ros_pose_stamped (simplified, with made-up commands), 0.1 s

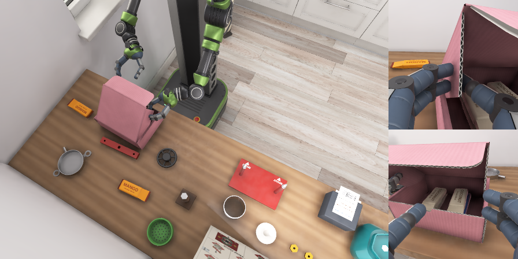R 368 -85 954, 94 29 -18, 30 -95 2, 68, tips 0 -42 145, 12 44 146, -12 42 146. L 490 119 932, 97 -25 -3, -25 -97 1, 0, tips 0 8 144, 12 -7 145, -12 -8 145. Base. Camera 808 585 1965, -31 -23 -92, -49 87 -5
right_pose: {position: {x: 0.3684, y: -0.0853, z: 0.9540}, orientation: {x: -0.759, y: -0.124, z: -0.633, w: 0.089}}
right_gripper: {position: 0.0682}
right_thumb: {thumb_x: 0.0000, thumb_y: -0.0423, thumb_z: 0.1454}
right_index: {index_x: 0.0115, index_y: 0.0437, index_z: 0.1460}
right_middle: {middle_x: -0.0115, middle_y: 0.0424, middle_z: 0.1462}
left_pose: {position: {x: 0.4900, y: 0.1192, z: 0.9317}, orientation: {x: 0.713, y: -0.085, z: 0.690, w: 0.091}}
left_gripper: {position: 0.0000}
left_thumb: {thumb_x: 0.0000, thumb_y: 0.0080, thumb_z: 0.1438}
left_index: {index_x: 0.0115, index_y: -0.0069, index_z: 0.1446}
left_middle: {middle_x: -0.0115, middle_y: -0.0083, middle_z: 0.1447}
base: {forward: 0.0000, left: 0.0000, turn_left: 0.000}

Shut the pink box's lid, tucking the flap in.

right_pose: {position: {x: 0.3405, y: -0.0591, z: 0.9817}, orientation: {x: -0.788, y: -0.279, z: -0.541, w: 0.095}}
right_gripper: {position: 0.0702}
right_thumb: {thumb_x: 0.0000, thumb_y: -0.0441, thumb_z: 0.1452}
right_index: {index_x: 0.0115, index_y: 0.0426, index_z: 0.1469}
right_middle: {middle_x: -0.0115, middle_y: 0.0439, middle_z: 0.1461}
left_pose: {position: {x: 0.4899, y: 0.1184, z: 0.9309}, orientation: {x: 0.714, y: -0.087, z: 0.688, w: 0.092}}
left_thumb: {thumb_x: 0.0000, thumb_y: -0.0035, thumb_z: 0.1386}
left_index: {index_x: 0.0115, index_y: 0.0039, index_z: 0.1404}
left_middle: {middle_x: -0.0115, middle_y: -0.0022, middle_z: 0.1424}
base: {forward: 0.0001, left: 0.0000, turn_left: 0.000}
